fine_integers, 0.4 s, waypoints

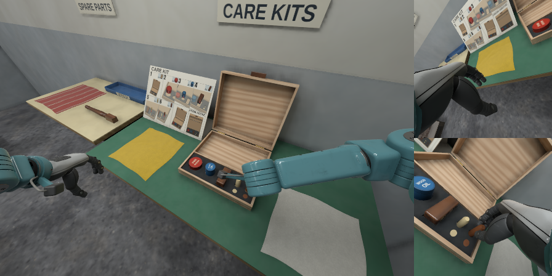R 437 -151 866, 0 0 -100, 87 -50 0, 9, tips 16 36 124, 24 61 125, 7 58 125. L 409 350 934, 0 0 -100, -100 0 0, 61, tips 15 -9 124, 24 -85 125, 6 -85 125. Base. Head 0 43. Camera 164 0 1336, 74 0 -68, 0 -100 0
43655,-15137,86601,-27153,-15739,49,855,1579,3622,12398,2424,6107,12532,662,5847,12506,40864,35002,93378,22219,-22179,-12,6130,1528,-876,12438,2376,-8486,12535,621,-8527,12533,0,0,0,-17,7444

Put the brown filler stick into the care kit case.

43666,-15141,85565,-27190,-15762,-69,0,1779,5917,11522,2162,4762,12060,589,4679,12002,40859,35011,93399,22218,-22181,-11,6167,1537,-848,12438,2373,-8506,12535,703,-8565,12534,1,1,0,-30,7434
